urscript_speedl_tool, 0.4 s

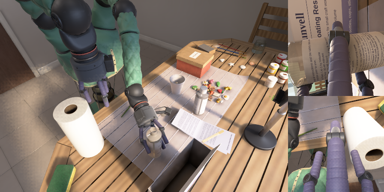R -160 359 371, -1 100 0, -35 0 -94, 60. L 18 536 295, 37 26 -89, -54 84 3, 69. Camera 624, -5 70 71, 100 6 0

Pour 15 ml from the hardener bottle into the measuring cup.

speedl(in_tool([0.146, -0.037, 0.067, 0.00, 0.01, -0.43]), a=5) # right
rq_move(106) # right
speedl(in_tool([-0.071, -0.075, -0.178, 0.05, -0.10, 0.21]), a=5) # left
rq_move(107) # left
